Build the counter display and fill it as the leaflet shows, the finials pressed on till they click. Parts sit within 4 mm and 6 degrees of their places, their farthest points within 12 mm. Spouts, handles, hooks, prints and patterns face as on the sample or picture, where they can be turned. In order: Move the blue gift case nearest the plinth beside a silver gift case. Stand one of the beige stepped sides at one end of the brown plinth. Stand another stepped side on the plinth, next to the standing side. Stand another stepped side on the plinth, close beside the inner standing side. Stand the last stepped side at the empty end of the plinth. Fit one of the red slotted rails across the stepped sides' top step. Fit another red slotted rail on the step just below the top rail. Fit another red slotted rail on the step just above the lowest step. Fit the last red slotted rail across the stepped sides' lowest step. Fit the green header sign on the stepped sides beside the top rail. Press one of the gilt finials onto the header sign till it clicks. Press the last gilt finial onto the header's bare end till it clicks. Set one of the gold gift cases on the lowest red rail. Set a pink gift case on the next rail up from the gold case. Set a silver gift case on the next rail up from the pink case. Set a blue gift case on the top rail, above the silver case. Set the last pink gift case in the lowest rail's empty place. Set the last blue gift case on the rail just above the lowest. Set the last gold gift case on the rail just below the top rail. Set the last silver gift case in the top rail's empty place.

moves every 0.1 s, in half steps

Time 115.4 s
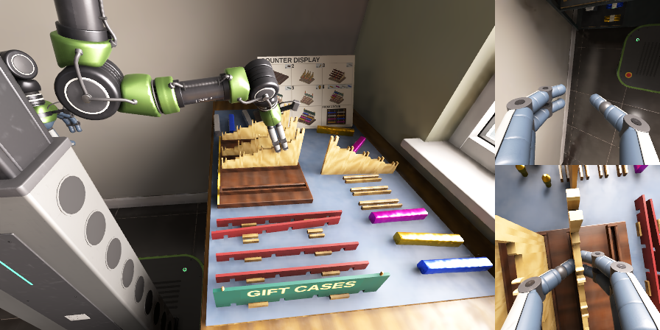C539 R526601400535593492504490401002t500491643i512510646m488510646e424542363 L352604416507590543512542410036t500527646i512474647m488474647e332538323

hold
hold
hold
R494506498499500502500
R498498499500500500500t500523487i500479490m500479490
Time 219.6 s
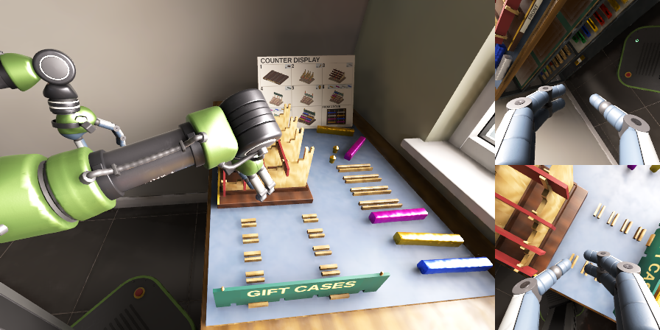C539 R507595345530594515561493421018t500482645i512518647m488517647e426539282 L401598389535590526445542428036t500527646i512474647m488474647e321532337

R549508400509548487500
R550506403508548486500
R550508403508548486500
R548508402505546486500
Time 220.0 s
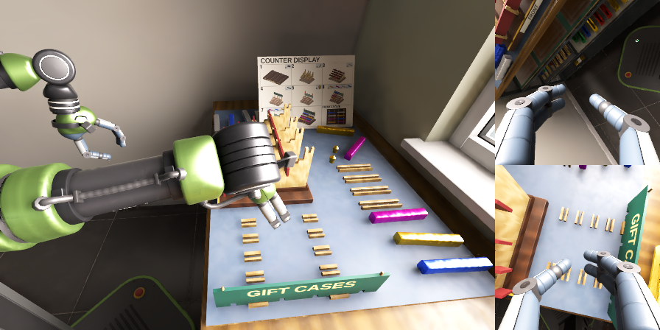C539 R515596329540591510537494407018t500482645i512518647m488517647e418537283 L401598389535590526445542428036t500527646i512474647m488474647e321532337

R548510402505546486500
R546512405503544485500
R540516416502538487500
R534520428501532488500
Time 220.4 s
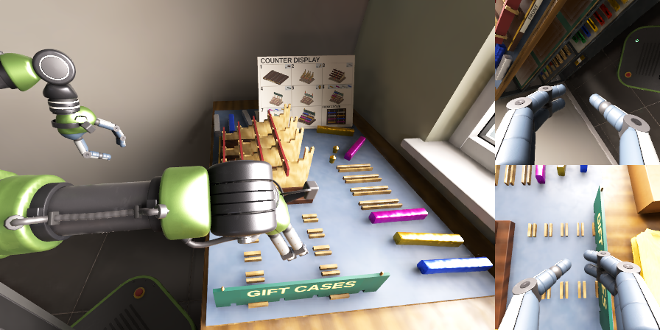C539 R522598316547588503516495402018t500482645i512518647m488517647e414537285 L401598389535590526445542428036t500527646i512474647m488474647e321532337

R523522447500520493500
R511524464501512496500
R505516479
hold
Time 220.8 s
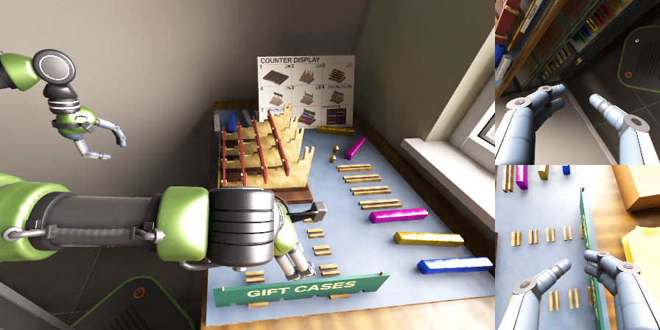C539 R525602308550587499507495400018t500482645i512518647m488517647e414537287 L401598389535590526445542428036t500527646i512474647m488474647e321532337

hold
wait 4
R499500502
hold
hold
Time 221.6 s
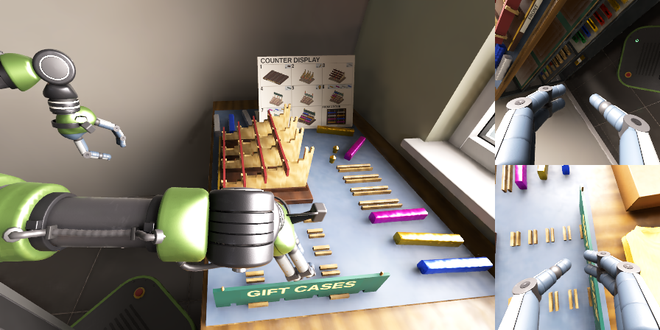C539 R526602309550587499507495400018t500482645i512518647m488517647e414537287 L401598389535590526445542428036t500527646i512474647m488474647e321532337

R500500500
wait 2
R501504491
R502512480
R503524468
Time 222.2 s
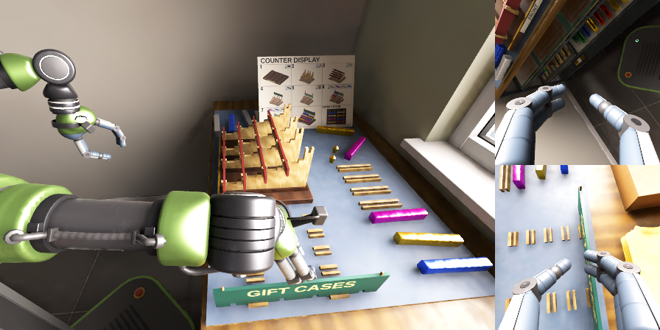C539 R526603307550587499507495400018t500482645i512518647m488517647e415537288 L401598389535590526445542428036t500527646i512474647m488474647e321532337

R503536461498500499500
R503544465
R502548477
R501544488
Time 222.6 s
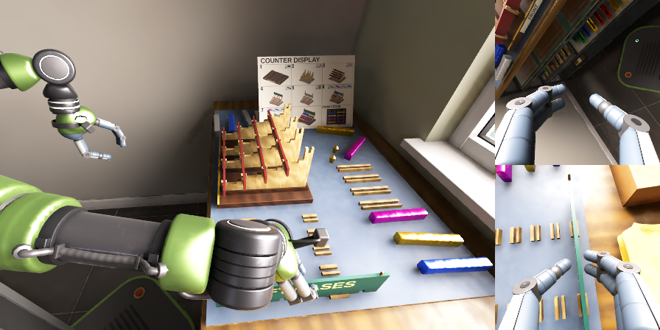C539 R527610302550586498507494400018t500482645i512518647m488517647e417537289 L401598389535590526445542428036t500527646i512474647m488474647e321532337

R499538494
R500524497
hold
hold
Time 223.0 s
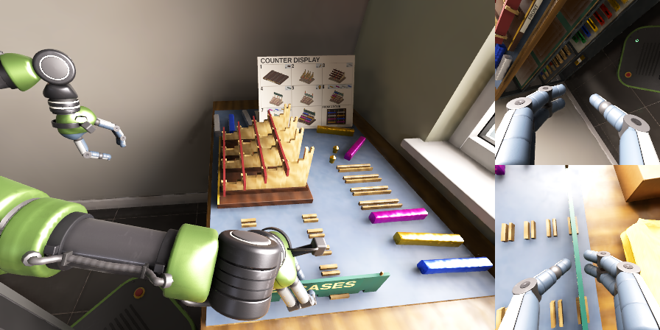C539 R527614301550586498507494400018t500482645i512518647m488517647e418538289 L401598389535590526445542428036t500527646i512474647m488474647e321532337

Rt500504500i500495500m500495500
Rt500505500i500494500m500494500
Rt500505500i500494500m500494500
Rt500505500i500494499m500494499
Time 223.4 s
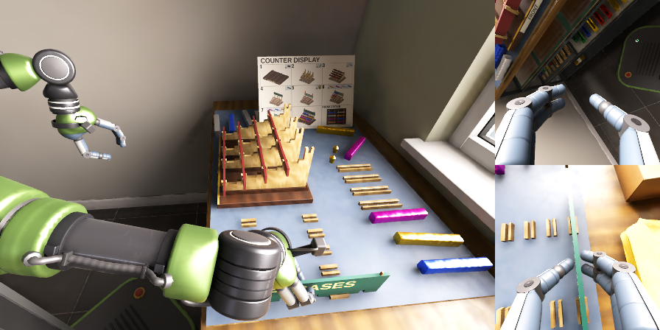C539 R527614301550586498507494400008t500487645i512512647m488511647e418538289 L401598389535590526445542428036t500527646i512474647m488474647e321532337

Rt500505500i500494499m500494499
Rt500505500i500495500m500494500
Rt500501500i500500501m500499500
Rt500513493i500491495m500490495
Rt500525484i500480489m500480488
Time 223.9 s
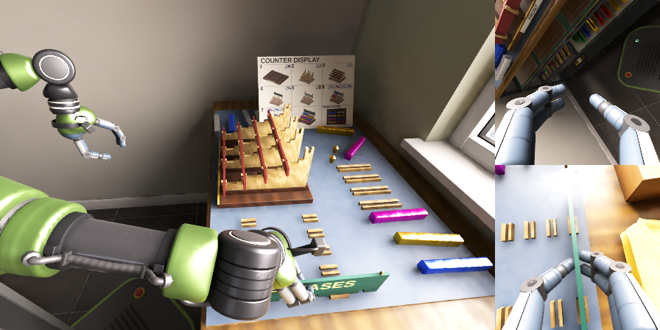C539 R527614301550586498507494400002t500490646i512509647m488509647e418538289 L401598389535590526445542428036t500527646i512474647m488474647e321532337

Rt500533477i500474484m500473484
Rt500531479
R500488500t500530480i500474485
R499476502500498500500
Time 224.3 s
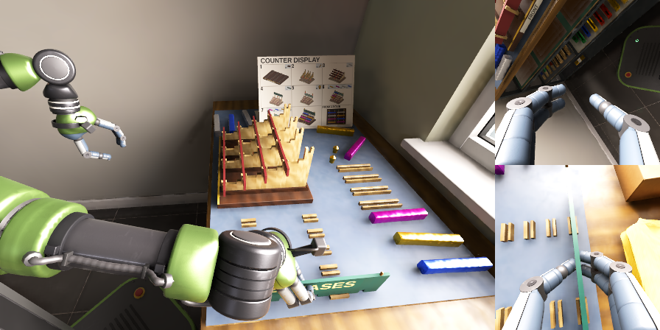C539 R527614301550586498507494400000t500492644i512508646m488508646e418538289 L401598389535590526445542428036t500527646i512474647m488474647e321532337

R502456511500494500500
R506440526500488500500
R511426547498480499500
R516416568498472499500
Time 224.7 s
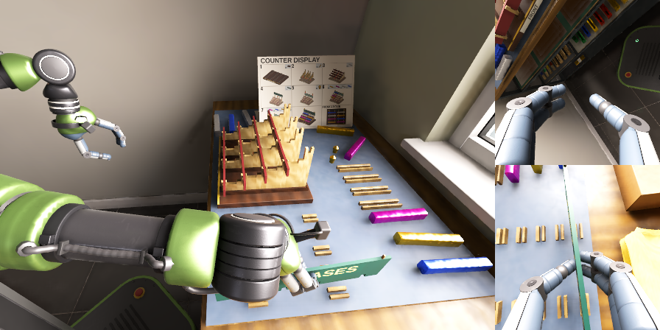C539 R528606305551586501512494401000t500492644i512508646m488508646e418537289 L401598389535590526445542428036t500527646i512474647m488474647e321532337

R520410583500464497500
R523408592500460497500
R524408598500456497500
R524408601497456498500
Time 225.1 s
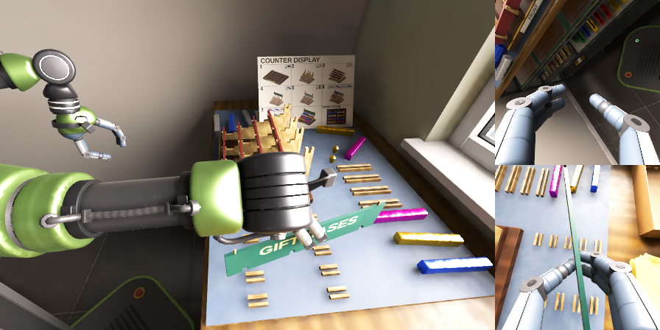C539 R531591319551586510532492406000t500492644i512508646m488508646e423538287 L401598389535590526445542428036t500527646i512474647m488474647e321532337

R523412605498454499500
R522414607500454497500
R523418609500452497500
R522422611500452497500
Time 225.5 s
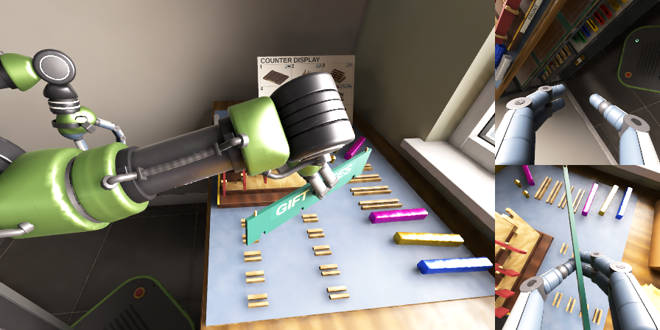C539 R535578337548585522555490417000t500492644i512508646m488508646e435539288 L401598389535590526445542428036t500527646i512474647m488474647e321532337

R520428613500452497500
R516436615498452499500
R514446615498452499500
R511454616498450499500
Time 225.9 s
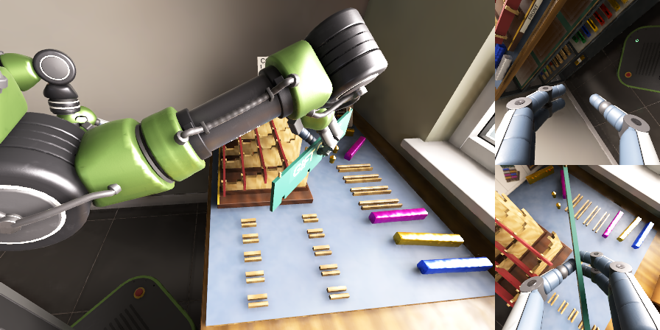C539 R538568354542585532573489432000t500492644i512508646m488508646e450538294 L401598389535590526445542428036t500527646i512474647m488474647e321532337

R507464618500450500500
R504470618500450500500t500529481m500473484
R503480620500452500500
R500486620498452499500
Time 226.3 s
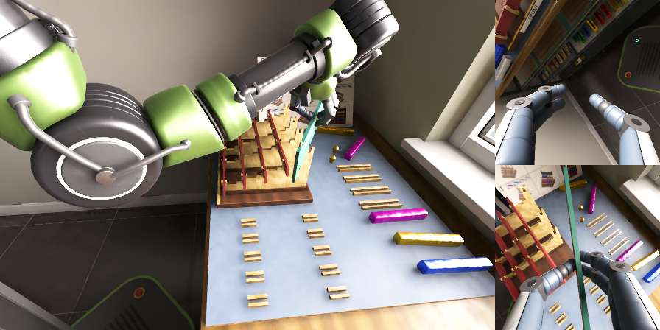C539 R539562376531585543590488458000t500492644i512508646m488508646e464534304 L401598389535590526445542428036t500527646i512474647m488474647e321532337

R500494620498452499500
R497498621498452499500
R495504614498454499500
R495510604498458499500
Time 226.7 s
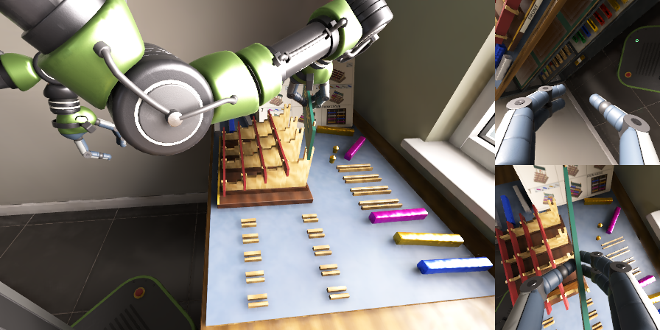C539 R539562396519586548598487484000t500492644i512508646m488508646e476526316 L401598389535590526445542428036t500527646i512474647m488474647e321532337

R494518584501466498500
R496524564501474498500
R495528538501484498500
R496526519
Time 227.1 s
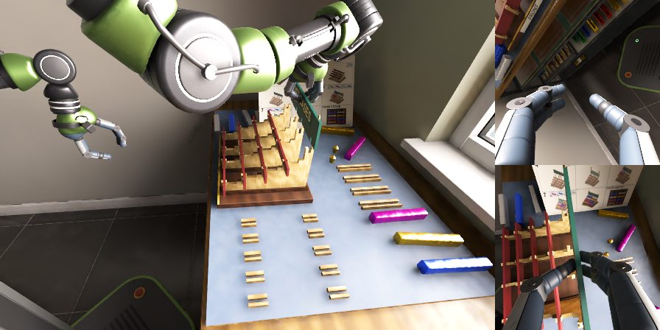C539 R538566408511585551599487500000t500492644i512508646m488508646e482519325 L401598389535590526445542428036t500527646i512474647m488474647e321532337

R497520505
hold
R500502497500500500500
hold
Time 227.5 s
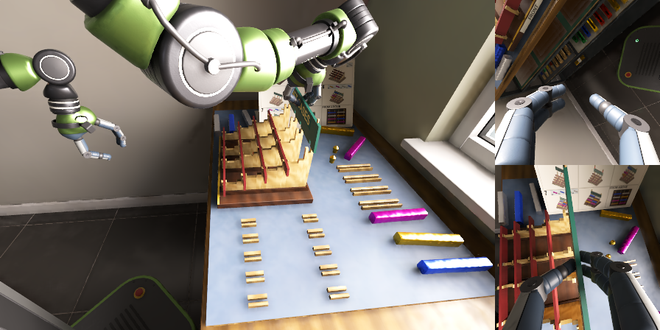C539 R538569409511585551599487502000t500492644i512508646m488508646e482518326 L401598389535590526445542428036t500527646i512474647m488474647e321532337

hold
hold
hold
Rt500528482i500473484m500472483
R497496498
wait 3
R497500498500498500500
